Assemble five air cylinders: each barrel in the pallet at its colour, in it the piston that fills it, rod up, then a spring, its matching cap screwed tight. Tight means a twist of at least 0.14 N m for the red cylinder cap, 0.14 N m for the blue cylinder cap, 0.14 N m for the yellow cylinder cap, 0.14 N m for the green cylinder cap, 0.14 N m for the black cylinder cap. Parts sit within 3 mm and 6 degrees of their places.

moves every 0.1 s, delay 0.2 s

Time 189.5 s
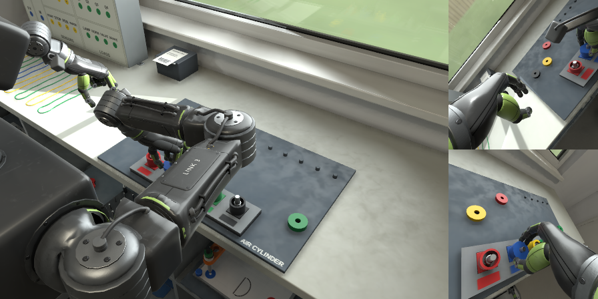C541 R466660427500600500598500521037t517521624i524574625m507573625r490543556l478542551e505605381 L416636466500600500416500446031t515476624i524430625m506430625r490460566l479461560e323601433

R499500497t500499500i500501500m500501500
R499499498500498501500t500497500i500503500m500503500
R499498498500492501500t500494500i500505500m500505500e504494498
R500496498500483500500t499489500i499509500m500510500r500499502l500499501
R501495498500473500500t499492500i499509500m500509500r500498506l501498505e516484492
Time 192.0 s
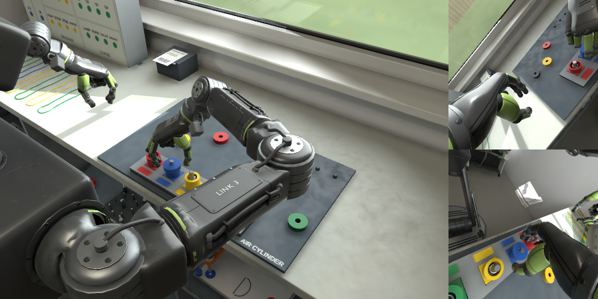C541 R467657427500600500401500488059t515510624i524583626m507584625r490540566l478539560e521606369 L416636466500600500416500446031t515476624i524430625m506430625r490460566l479461560e323600432

R500501500500450499500e453496532
R501501499500453499500
R501502499501457499500
R501504499501465499500
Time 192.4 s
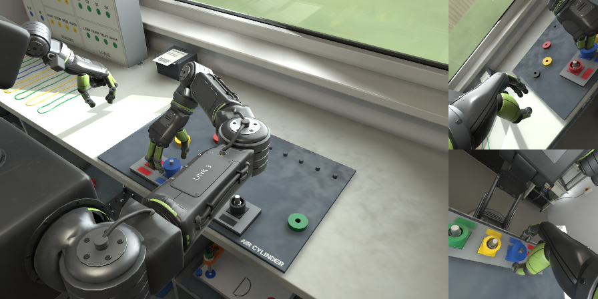C541 R467658427499600500436499423059t515510624i524583626m507584625r490540566l478539560e504605381 L416636466500600500416500446031t515476624i524430625m506430625r490460566l479461560e323600432

R501504499500476498500
R501503499500486498500
hold
hold
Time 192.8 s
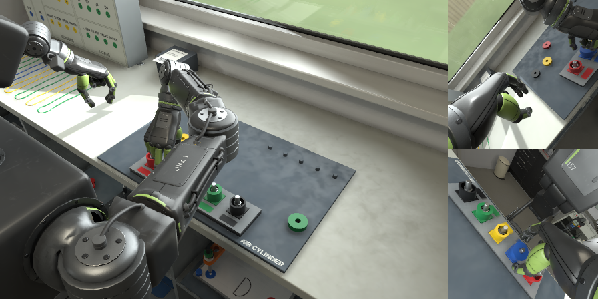C541 R467660427499600500477499403059t515510624i524583626m507584625r490540566l478539560e495606385 L416636466500600500416500446031t515476624i524430625m506430625r490460566l479461560e323600432

hold
Rt500505500i500495500m500495500
hold
Rt500505500i500495500m500495500
Rt500504500i500495500m500495500
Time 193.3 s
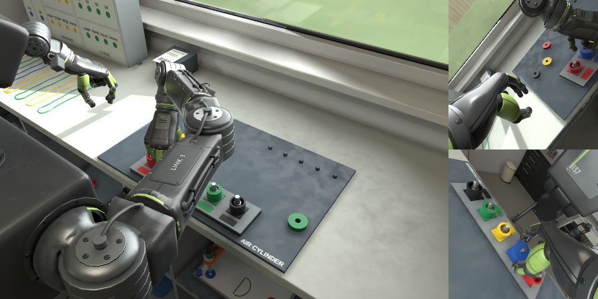C541 R467660428500600500479500402054t515512624i524581626m507582625r490540566l478539560e495606385 L416636466500600500416500446031t515476624i524430625m506430625r490460566l479461560e323600432

Rt500504500i500495500m500495500
Rt500504500i500495500m500495500
Rt500504500i500494500m500499500
Rt500499500i500499500m500499500
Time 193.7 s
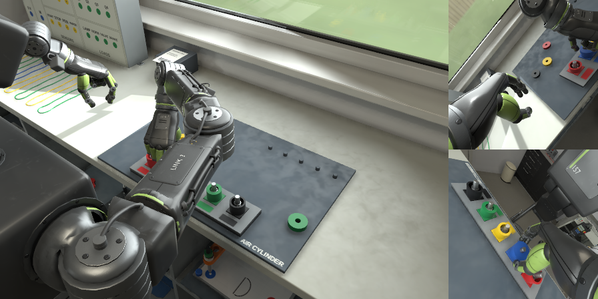C541 R467660428500600500479500402043t515517624i524575626m507576626r490540566l478539560e495605385 L416636466500600500416500446031t515476624i524430625m506430625r490460566l479461560e323600432

Rt500506499i499497499m500496499r500500499l501500499
Rt501513498i499494499m499493498r500500497l501500498
Rt501518496i499491498m499491497l501500497
Rt501517497r500500497
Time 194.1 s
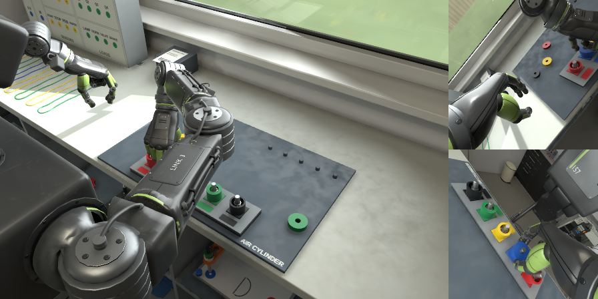C541 R467660428500600500479500402040t515519624i524573625m506574625r490540565l479539559e495605385 L416636466500600500416500446031t515476624i524430625m506430625r490460566l479461560e323600432

R500499498500504500500t501517497i499490498m500491498r500500497l501501497e501497499
R500499498500512500500r500500497e505499498
R501500498500524500500r500500497l500500498
R501502498501535500500r500501497l500500498
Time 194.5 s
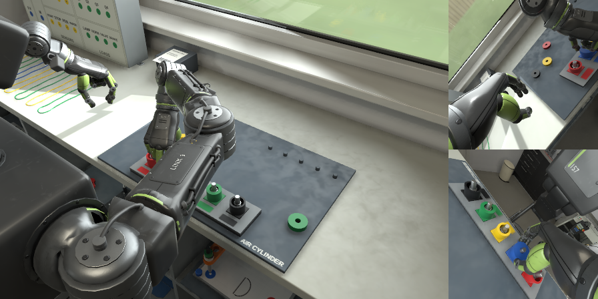C541 R467660428501600500471500404038t515520624i524572625m506573625r490540561l479540555e496605385 L416636466500600500416500446031t515476624i524430625m506430625r490460566l479461560e323600432

R501502498501544500500e536506481
R501502498500550500500r500501497l500501498
R501502498500554500500e544504470
R501502498500555500500
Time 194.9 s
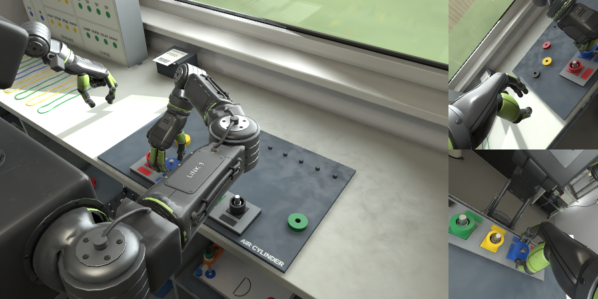C541 R467660427501600500427501432038t514520624i524572625m506573625r490541559l479540553e506607380 L416636466500600500416500446031t515476624i524430625m506430625r490460566l479461560e323600433

R501502498500554500500t503517496r500501499l500501499e539498464
R501502498501554500500
R501502497501550500500e526479472
R501502497500541500500t503517497r499501499l500501499
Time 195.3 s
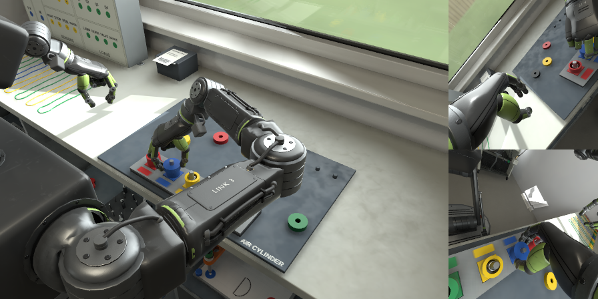C541 R466660427501600500402501518038t514520624i524572625m506574625r490542557l478541551e528606362 L416636466500600500416500446031t515476624i524430625m506430625r490460566l479461560e323600432

R502502497500535500500e507470490
R502502497500533500500
R502502496500531499500
R501502496500529499500e498486500
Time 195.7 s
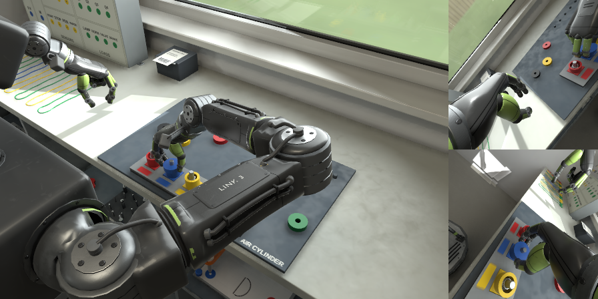C541 R466660427500600500426500568038t515521624i524573625m506574625r490542556l478542551e532593356 L415636466500600500416500446031t515476624i524430625m506430625r490460566l479461560e323600432

R501502496500529499500e501508500
R501502496499532499500e502527502
R501502497500540499500t503515497i498489498m500489497r500501500e498539508
R501502497500548499500
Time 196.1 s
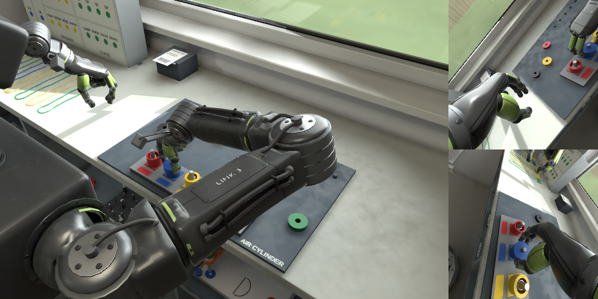C541 R466660427500600500458500591038t515521624i524573625m506575625r490542556l478542551e532590356 L416636466500600500416500446031t515476624i524430625m506430625r490460566l479461560e323600432

R500502498500553499500
R499502498500553499500e468509535
R500501498499550499500
R500501497499545499500e466502530
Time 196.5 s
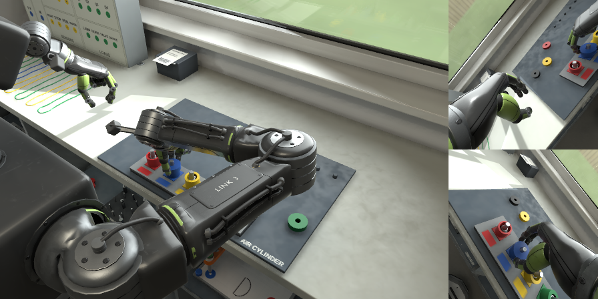C541 R466660427499600501537500593038t516521624i524573626m506574625r490543556l478542551e524603366 L416636466500600500416500446031t515476624i524430625m506430625r490460566l479461560e323600432

R500501497499539499500
R500501497499533498500e473498520
R500501497499528499500e475494517
R500501498499524499500
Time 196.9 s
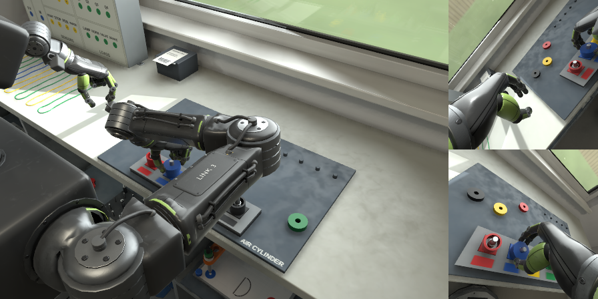C541 R466660428499600501583500556038t515521624i525573626m506574625r490543556l478542551e512603376 L416636466500600500416500446031t515476624i524430625m506430625r490460566l479461560e323600432

R500501498499521499500
R499501498499517499500
R499501497499514500500t506517497m500491498
R500501497499510500500
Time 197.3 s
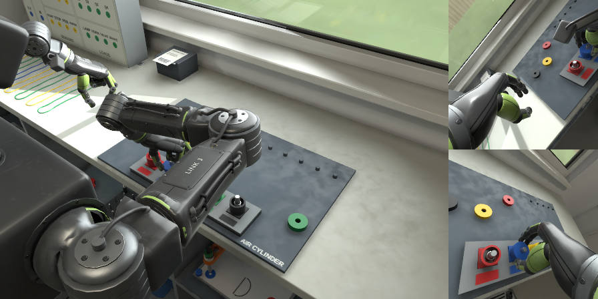C541 R466660428500600501596500528038t511520624i525572626m506574625r490543556l478542551e506604380 L416636466500600500416500446031t515476624i524430625m506430625r490460566l479461560e323600433

R499501498499506500500t509517497
R499501498
Rt511517497i497489498
hold
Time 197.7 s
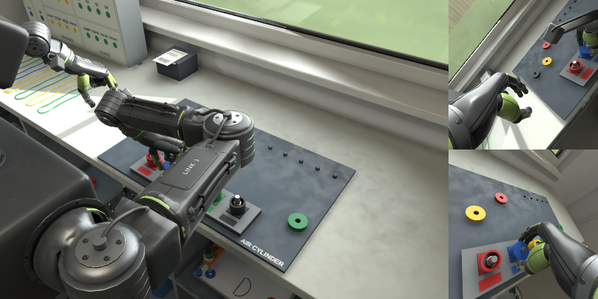C541 R466660428500600500598500518038t511520624i524572626m507574626r490543556l478542551e504605381 L416636466500600500416500446031t515476624i524430625m506430625r490460566l479461560e323600432

hold
R499501498500504500500t512517496m499490497e496500502
R499501498500507500500e494500503
R499501498499508500500t514517496
R499501498499507500500
R499501497t507516497
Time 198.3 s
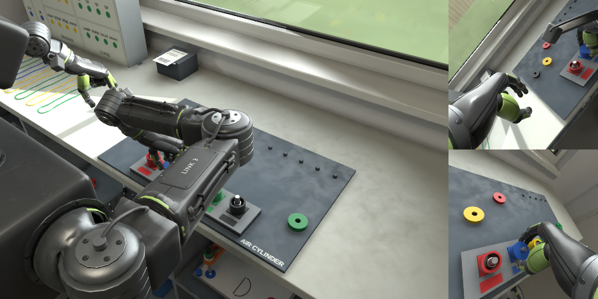C541 R466660428500600501599500513038t512520624i524572626m507574625r490543556l478542551e503605382 L416636466500600500416500446031t515476624i524430625m506430625r490460566l479461560e323600432

Rt503515497
hold
hold
Rt502511498i499493498m500493498
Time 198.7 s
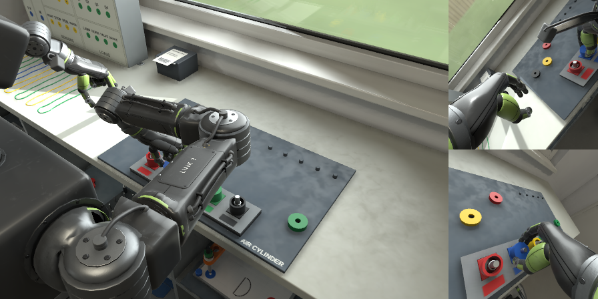C541 R466660428500600501600500508037t518521624i524571625m507574625r490543556l478542551e502606382 L416636466500600500416500446031t515476624i524430625m506430625r490460566l479461560e323600432

R499500497t501503500i500498500m500498500
Rt500499500i500501500m500501500
R499498497t501497500i500504500m500503500
R499495497t500495500i499506500m500505500e497493502
R500490498t499489500i499512499m500510499r500499502l500499501e499490501
R500482501500497500500t498492501m500507500r500498506l501498505e501486500
R499478505500491500500t498495500i500505500r500499504l501498504
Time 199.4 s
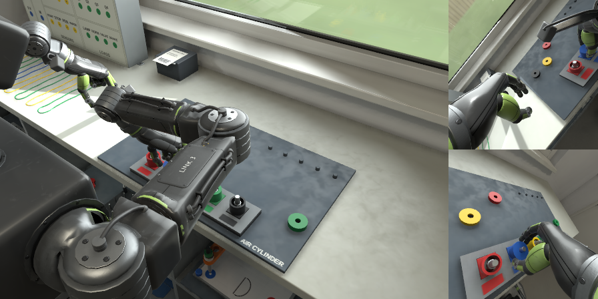C541 R466658428500600500600500508050t518515624i523579626m507580625r490543556l478542551e502603382 L416636466500600500416500446031t515476624i524430625m506430625r490460566l479461560e323600432

R497482514500478500500t498499500r500499506l501498506
R494488524500466500500m499499500r500499505
R493494529500460500500i500499500l500500504
R493497530501457501500m500499500r500500502l500500502
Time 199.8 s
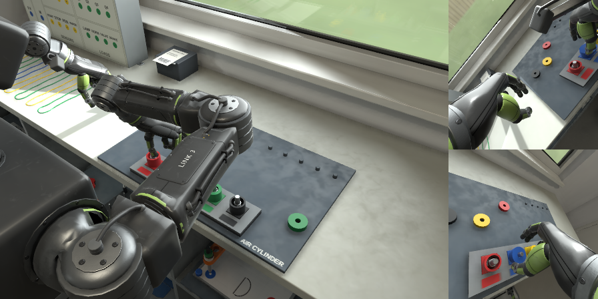C541 R464651434500600500592500538059t516510624i523584625m507584625r490541563l479539557e504597381 L416636466500600500416500446031t515476624i524430625m506430625r490460566l479461560e323600433

R493498530501456501500r500500501e515506492
R493499530501456500500
R492501532501457501500
R492501534501458501500
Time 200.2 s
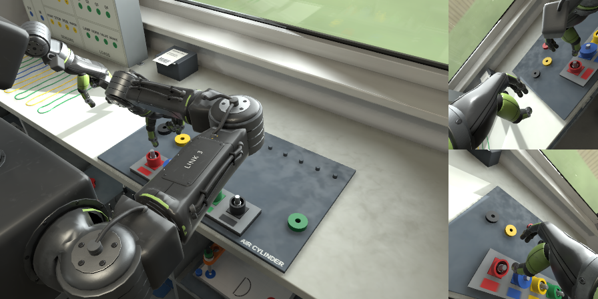C541 R461651448500600499550500587058t515510624i523583625m507583625r490540566l478539559e509597378 L416636466500600500416500446031t515476624i524430625m506430625r490460566l479461560e323600433

R491503537501460501500
R490506539501463501500
R490511541501470501500
R490514540502478501500
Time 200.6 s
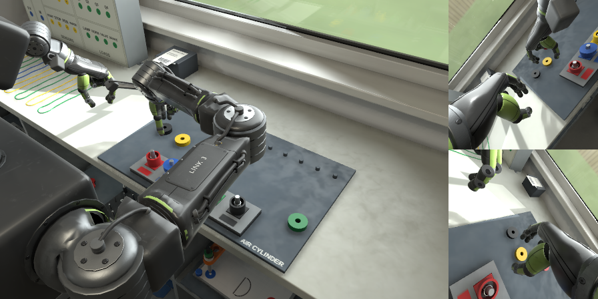C541 R457652464501600499492501600058t515510624i523583625m507583625r490540566l478539559e507602380 L416636466500600500416500446031t515476624i524430625m506430625r490460566l479461560e323600432

R492518530501487501500
R495520518501494500500
R498517508501498500500
R500512502
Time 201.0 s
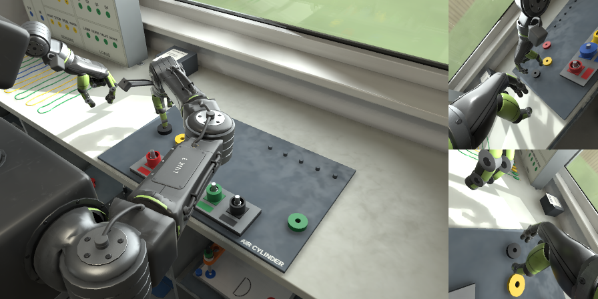C541 R454660479500600499470501595058t515510624i523583625m507583625r490540566l478539559e492609386 L415636466500600500416500446031t515476624i524430625m506430625r490460566l479461560e323600432

R500507499
hold
hold
R500499498
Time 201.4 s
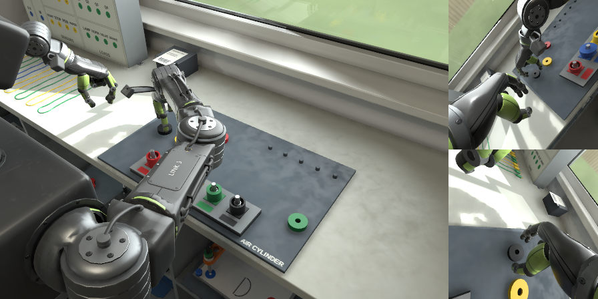C541 R454664479500600500470500595058t515510624i523583625m507583625r490540566l478539559e490611386 L416636466500600500416500446031t515476624i524430625m506430625r490460566l479461560e323600433

hold
hold
R500503498
R500507498
R500510499
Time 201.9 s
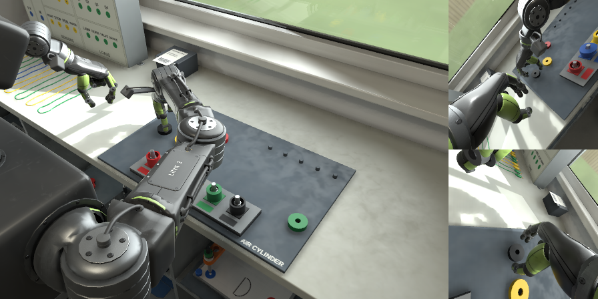C541 R454664479500600500470500595058t515510624i523583625m507583625r490540566l478539559e490612386 L416636466500600500416500446031t515476624i524430625m506430625r490460566l479461560e323600433

R500510499
R500507498
R501503498
R501500498
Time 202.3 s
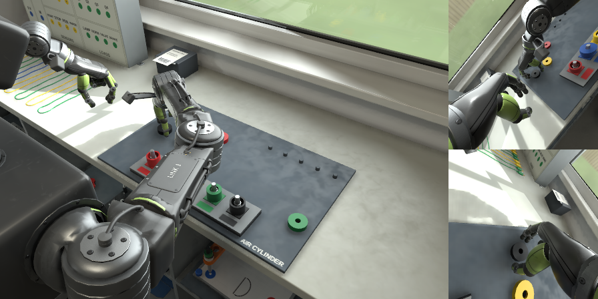C541 R454669480500600500470500595058t515510624i523583625m507583625r490540566l478539559e489614386 L416636466500600500416500446031t515476624i524430625m506430625r490460566l479461560e323600433

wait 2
Rt500505500i500495500m500495500
hold
Rt500505500i500495500m500495500
Rt500504500i500495500m500495500
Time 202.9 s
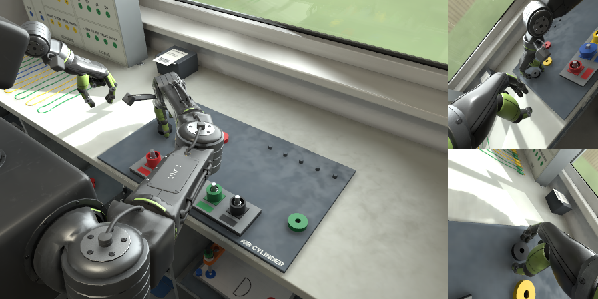C541 R454669480500600500470500595054t515512624i523581625m507581626r490540566l478539559e489615386 L416636466500600500416500446031t515476624i524430625m506430625r490460566l479461560e323600433

Rt499504500i500495500m500495500
Rt499504500i500495500m500495500
Rt500504500i500495500m500494500
Rt500499500i500495500m500494500
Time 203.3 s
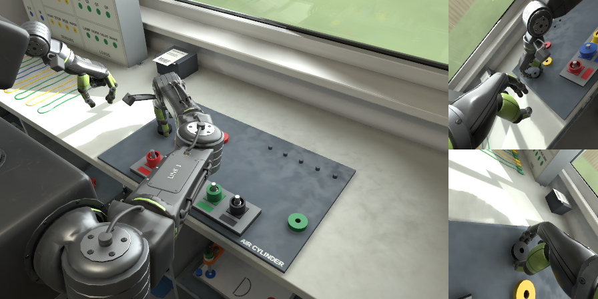C541 R454669480500600500470500595043t515517624i523575625m507575626r490540566l478539559e489615386 L416636466500600500416500446031t515476624i524430625m506430625r490460566l479461560e323600433

Rt500503499i500499499m500498499
Rt501511498i500497499m499497498r500500498l501500499
Rt501519497i499495499m499495498r500500497l501501497
Rt501519497i499493499m500493498
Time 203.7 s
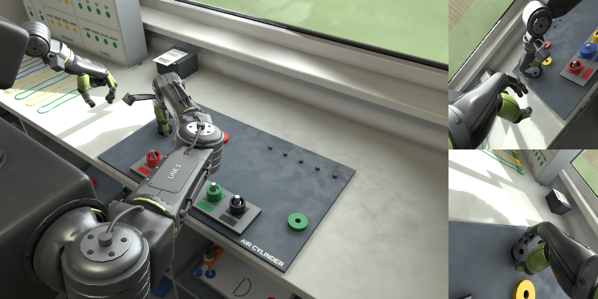C541 R454669480500600500470500595041t515516624i524572625m507572626r490540566l478539559e489614386 L416636466500600500416500446031t515476624i524430625m506430625r490460566l479461560e323600433

Ri499491499m500491498r500500497l501500497
R500496499r500500497l500500498
R500492499l500500498
R502484495500499500500r500500497l500500498
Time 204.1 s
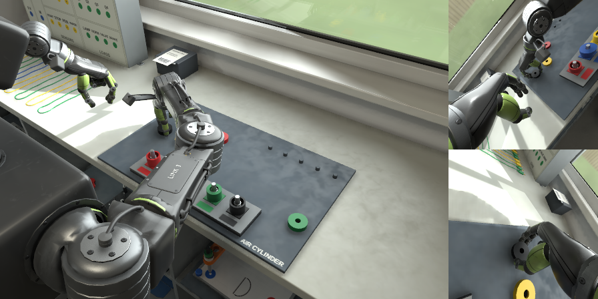C541 R454669479500600500470500595038t515520624i523572625m506573625r490540562l479539556e489614386 L416636466500600500416500446031t515476624i524430625m506430625r490460566l479461560e323600433

R506475490500498500500
R512470482500496500500r500501497l500501498
R520470471500493501500
R526474462500488501500e548489477
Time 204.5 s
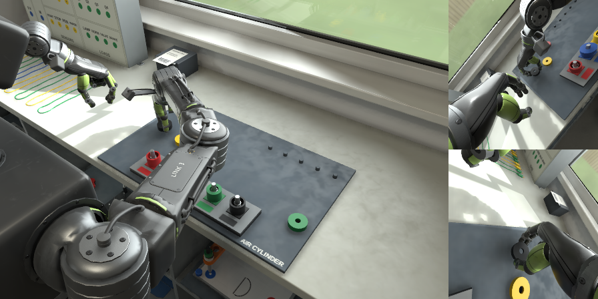C541 R455661477500600500467500595038t515519624i523572626m506573625r490540559l479540553e497610384 L416636466500600500416500446031t515476624i524430625m506430625r490460566l479461560e323600433

R528480457500482500500r500501499l500501499
R529486455499476500500
R528490455499470501500
R527493457499465501500r500501499l500501499
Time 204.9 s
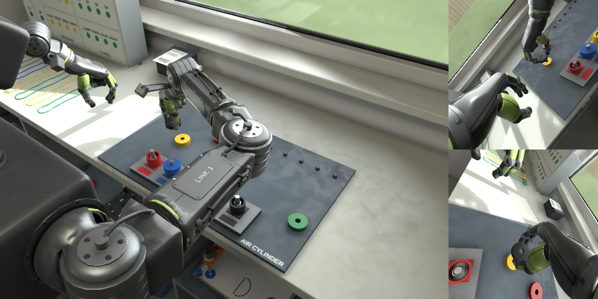C541 R466651461501600501448500585038t515519624i523572626m506573625r490542557l478541552e517608372 L416636466500600500416500446031t515476624i524430625m506430625r490460566l479461560e323600432

R527495458499462501500
R526496460499459501500
R525498462499456501500
R524498464499455501500e499498501
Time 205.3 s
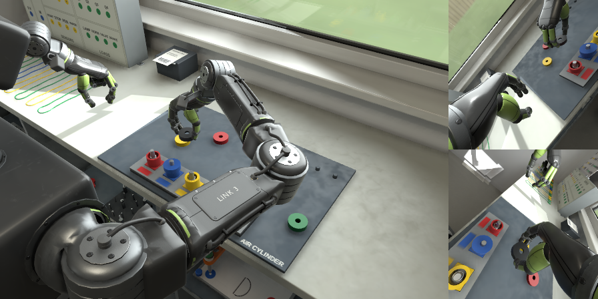C541 R478649443500600501412500548038t515519624i523572626m506573625r490543556l478542551e526612363 L416636466500600500416500446031t515476624i524430625m506430625r490460566l479461560e323600432

R523499465499454501500e497494504
R522499465500454500500
R521499466500454500500e497491506
R521499467499453500500e499480504
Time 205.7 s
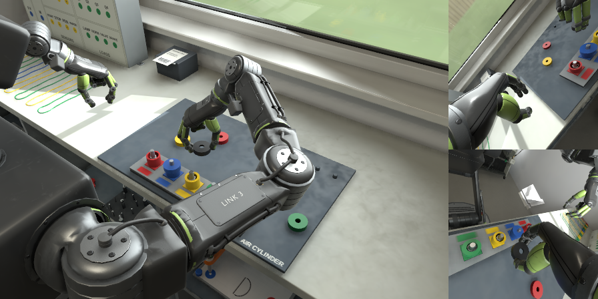C541 R489648427500600501402500483038t515519624i523572626m506573625r490543556l478542551e526611363 L416636466500600500416500446031t515476624i524430625m506430625r490460566l479461560e323600432

R522499467499453500500e502471501
R522499467499454500500e504467498 Le500501500
R523500465499454500500e505463494
R522502465499456500500e505465492
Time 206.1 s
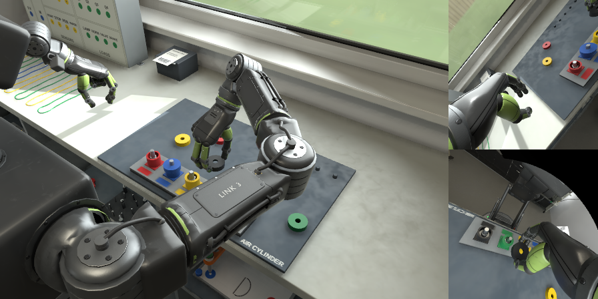C541 R498648413500600502436501424038t515519624i523572626m506572625r490543556l478542551e528600362 L416636466500600500416500446031t515476624i524430625m506430625r490460566l479461560e323600432

R522504467499460501500e505466488
R517508474499469501500e503476491
R510511485499481500500
R504510493499491500500
